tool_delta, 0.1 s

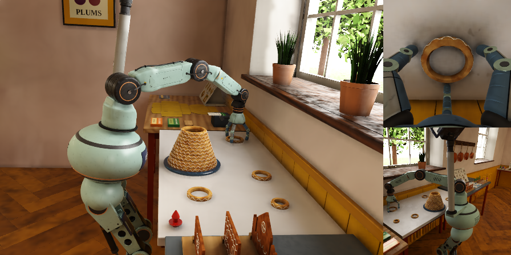R 278 542 1715, -1 100 0, 42 1 91, 118, tips 0 -67 146, 58 33 146, -58 33 147. Base. Camera 1359, 1 28 96, 100 -5 0

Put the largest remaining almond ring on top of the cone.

R500500504500500500501t500500500i500500500m499500500 B500500500
